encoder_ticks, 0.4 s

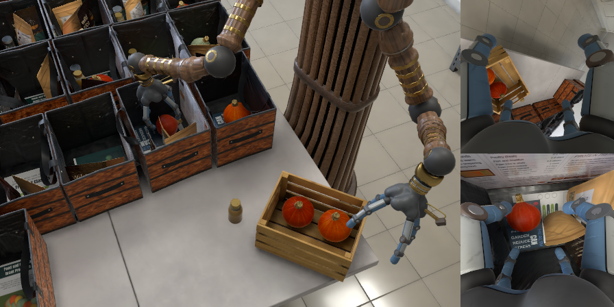R joints -27 58 115 88 -61 -82 -97, 516 -398 172, -15 20 -97, 91 40 -6, 138, tips 0 -79 179, 79 0 179, 0 79 179, -79 0 179. L joints -44 -31 95 123 55 -92 -152, 402 640 437, 54 -3 -84, 50 82 29, 195, tips 0 110 179, 110 0 179, 0 -110 179, -110 0 179. Torso joints 508. Camera 1239 923 1793, -39 -47 -79, -77 64 1
1736,2703,3354,3049,1354,1117,948,138,0,-79,179,79,0,179,0,79,179,-79,0,179,1551,1692,3126,3453,2670,1001,324,195,0,110,179,110,0,179,0,-110,179,-110,0,179,508

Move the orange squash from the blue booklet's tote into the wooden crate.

1733,2711,3353,3062,1350,1111,942,138,0,-78,179,79,0,179,0,79,179,-79,0,179,1540,1686,3139,3460,2677,994,334,195,0,110,179,110,0,179,0,-110,179,-110,0,179,477
